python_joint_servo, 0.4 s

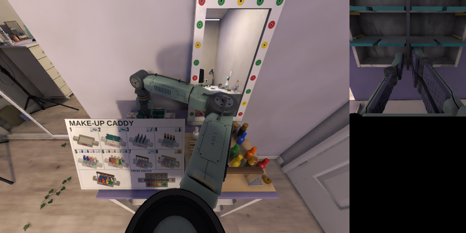R joints 31 97 -86 97 97 -93 -114, 729 156 64, 0 -1 -100, -1 -100 1, 13. Torso joints 600. Base. Camera 238 0 554, 72 0 -70, 1 -100 0
arm.servo_j([0.548, 1.698, -1.503, 1.689, 1.698, -1.628, -1.985])
arm.gripper.move(0.013)
torso.move(0.600)
base.move(0.000, 0.000, 0.000)

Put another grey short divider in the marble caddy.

arm.servo_j([0.547, 1.708, -1.488, 1.683, 1.710, -1.643, -1.987])
arm.gripper.move(0.015)
